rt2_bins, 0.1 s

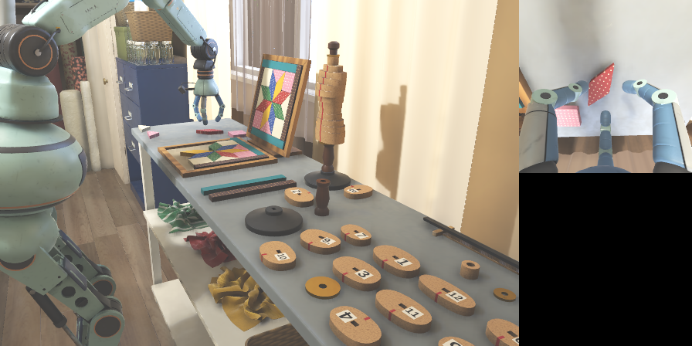R 530 268 53, 0 0 -100, 53 85 0, 57, tips 0 -37 147, 32 18 146, -32 19 147. Base. Camera 22 -1235 394, 41 85 -33, 90 -43 -1

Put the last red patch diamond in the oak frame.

0 129 125 126 128 128 128 151 128 128 128 128 128 128 128 128 128 128 128 128
